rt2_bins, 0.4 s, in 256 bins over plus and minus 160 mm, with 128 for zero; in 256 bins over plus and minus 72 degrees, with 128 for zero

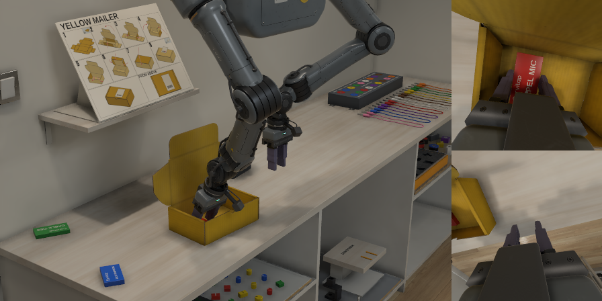R 100 -191 137, 0 0 -100, 1 -100 0, 35. L 146 97 29, 41 0 -91, 0 -100 0, 54. Base. Camera -1222 1432 969, 65 -68 -35, -73 -69 -1

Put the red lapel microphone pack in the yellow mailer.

0 128 128 128 128 128 128 160 128 128 130 128 128 128 70 128 128 128
